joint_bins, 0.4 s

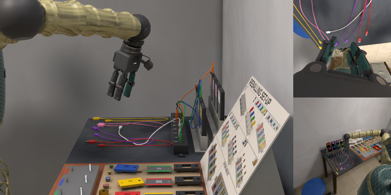R joints 129 65 51 117 -57 -80 89, 578 -309 160, -24 25 -94, -73 -69 0, 42. Torso joints 564. Base. Camera 284 -1889 521, 23 94 -23, 97 -24 -3

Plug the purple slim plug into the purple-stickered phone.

110 144 126 132 155 147 135 96 128 128 128 128
